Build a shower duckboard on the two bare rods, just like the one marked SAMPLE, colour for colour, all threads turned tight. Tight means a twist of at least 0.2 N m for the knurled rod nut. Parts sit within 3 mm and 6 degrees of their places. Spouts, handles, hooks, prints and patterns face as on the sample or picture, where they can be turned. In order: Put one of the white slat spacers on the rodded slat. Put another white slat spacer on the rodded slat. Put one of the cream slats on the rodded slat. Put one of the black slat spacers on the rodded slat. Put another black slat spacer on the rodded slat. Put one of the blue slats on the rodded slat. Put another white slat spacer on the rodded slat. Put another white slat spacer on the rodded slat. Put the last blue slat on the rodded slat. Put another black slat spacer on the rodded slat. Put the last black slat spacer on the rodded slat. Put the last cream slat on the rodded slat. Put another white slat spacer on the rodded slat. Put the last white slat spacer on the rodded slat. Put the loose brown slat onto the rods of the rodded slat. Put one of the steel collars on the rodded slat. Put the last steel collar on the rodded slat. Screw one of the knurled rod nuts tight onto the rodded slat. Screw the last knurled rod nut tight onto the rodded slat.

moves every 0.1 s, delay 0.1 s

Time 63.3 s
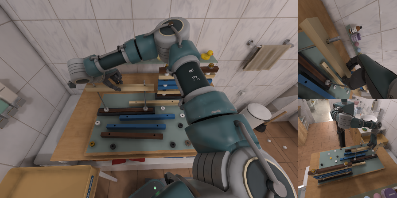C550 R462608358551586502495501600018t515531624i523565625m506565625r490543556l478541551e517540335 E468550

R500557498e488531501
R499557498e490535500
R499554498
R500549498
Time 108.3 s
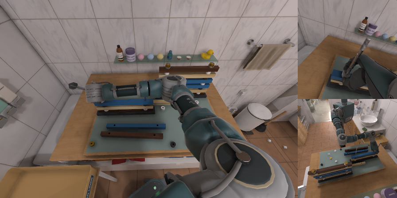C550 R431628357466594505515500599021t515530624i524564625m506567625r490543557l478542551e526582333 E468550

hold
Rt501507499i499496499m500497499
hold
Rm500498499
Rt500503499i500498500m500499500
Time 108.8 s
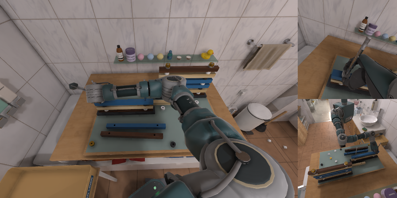C550 R431628357466594505515500599021t515529625i524564625m506566625r490543557l478542551e526582333 E468550

Rt500500499i501500500m500500501
Rt500499500i500501500m500501500
Rt500499500i500502500m500502500
Rt500498500i499503500m500502500
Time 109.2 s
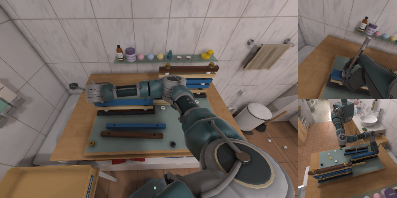C550 R431628357466594505515500599024t515528624i524565626m506568625r490543557l478542551e526582333 E468550

Rt500497500i500503500m500503500
Rt500492500i500508500m500507500r500499502l500498502
Rm500505500r500498506l500499503
Rr500499504l501498506
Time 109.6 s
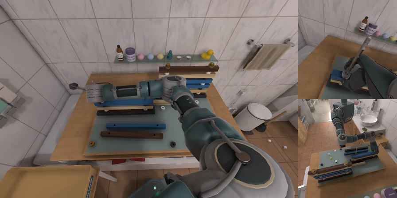C550 R431628357466594505515500599035t515522624i524572626m506573625r490542558l478541552e526582333 E468550

hold
Rr500500502l500500503
Rl500500502
Rr500500502l500500502
Rr500500502
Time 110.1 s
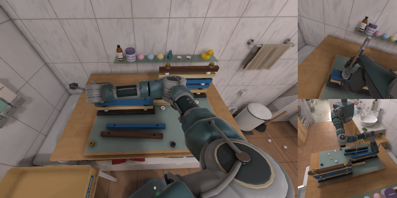C550 R431628357466594505515500599040t515519624i524574626m506574625r490541564l478539559e526582333 E468550

R508496496
R522489493r500499502
R537484488
R547483482500501500500e542491502
R551489477500502499500e545492500
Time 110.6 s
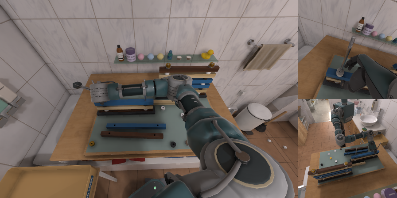C550 R441623354466594505515500599040t515519624i524574626m506574625r490540566l478539559e539580334 E468550

R553497477e549494496
R554506480e552497491
R556510484499501500500e556496486
R556513486e557494482
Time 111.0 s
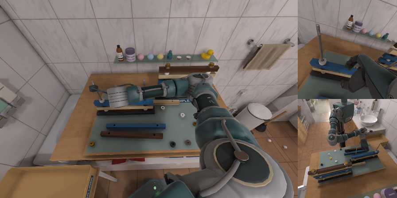C550 R463623346466594506517500599040t515519624i524574626m506574625r490540566l478539559e559578331 E468550

R556514488e558490478
R556515490e557486474
R556516491e556482470
R556517492e553477467
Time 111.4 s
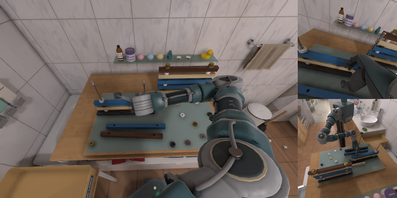C550 R486629342466594506518500598040t515519624i524574626m506574625r490540566l478539559e582573321 E468550

R556516494
R557516496
R557515498
R557514500
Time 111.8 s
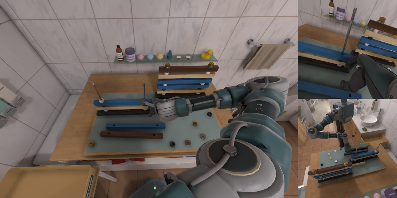C550 R509636340466594506518500598040t515519624i524574626m506574625r490540566l478539559e600561307 E468550

R557513502
R557512506500501499500
R557511510500502499500
R556510513
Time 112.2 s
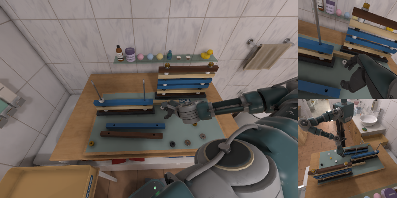C550 R532641343466594506518500598040t515519624i524574626m506574625r490540566l478539559e609548294 E468550

R555511515500502500500
R547512514
R534513510
R519510505500501499500
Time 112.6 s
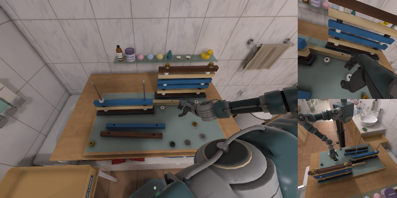C550 R553646349466594507521500598040t515519624i524574626m506574625r490540566l478539559e611542288 E468550

R507505502
hold
hold
hold
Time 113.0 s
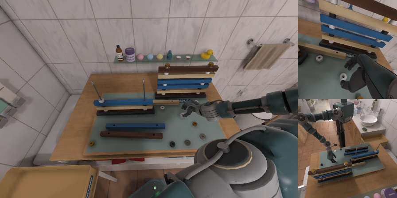C550 R557648350467594507521500598040t515519624i524574626m506574625r490540566l478539559e611542288 E468550

R499499499
hold
R498499500
hold
R499499500
hold
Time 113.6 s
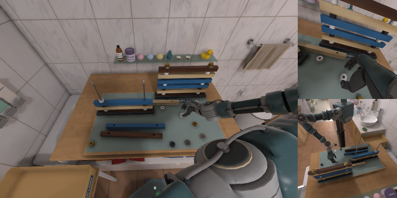C550 R556648350467594507521500598040t515519624i524574626m506574625r490540566l478539559e611542288 E468550

hold
R499512499
R500524499
R499527500
R500521500
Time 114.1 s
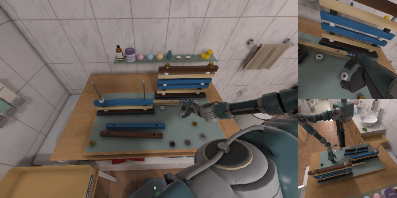C550 R556654350467594507521500598040t515519624i524574626m506574625r490540566l478539559e609547292 E468550

R499511499
hold
hold
Rt500506500i499494500m500495501
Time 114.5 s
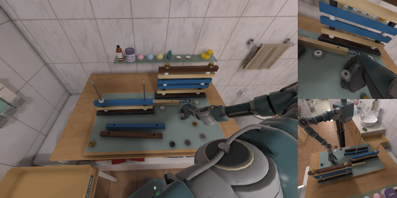C550 R556658351467594508522500598040t515519624i524574626m507574625r490540566l478539559e609549294 E468550

Rt500510500m500490501
Rt500505500i500493499m500493500
Rt500504500i500494500m499494500
Rt500503499i500497499m499498499
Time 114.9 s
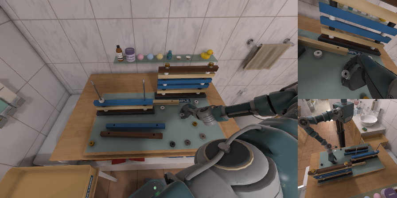C550 R556658351467594508522499598026t515526624i524567625m507568625r490540566l478539559e609549294 E468550

Rt501516495i499492497m499492497r500500498l501500498
R499501498t503528490i498487496m499487495r500500497
Rt503528489i498486496m500486495r500500497l501500497
R498492499i498485496r500500497
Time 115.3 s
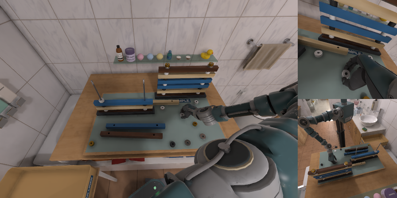C550 R556658351467594508521500598020t515530623i524565625m506566624r490540564l479539558e609549294 E468550

R494478500t502526490r500500497l500500498
R488464504500499501500t502521493i498488496m499488496r500500497l500500498
R480456506500498501500t501513497i498493498m499493498r500500497l500500498
R473454509501497500500t501509498i499495499m500495499l500501498e503486491
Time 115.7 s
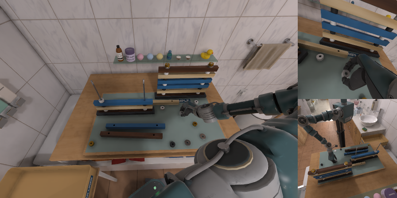C550 R553648351467594507521500598020t515530624i524564625m506565625r490540560l479540555e610543290 E468550

R468455510501496500500t500507498i499496499m500496499r500501497l500501498e501492495
R466456511500495500500t500506498i500497499m500497499l500501498
R466457510500495500500t500504499i499498499m500497499
R467456508500494500500t500506499i499497499r499502499l500501499
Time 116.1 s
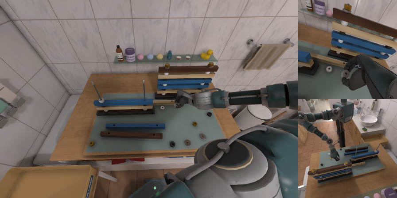C550 R541630356467594505515500599022t515528624i524565625m506566625r491541557l479541552e610541289 E468550

R468455507500493501500t501510498i499495499m500495498
R469454506500491501500t501515496i499493498m500493497
R469454505500491500500
R469454504500490500500t501512497m500494498
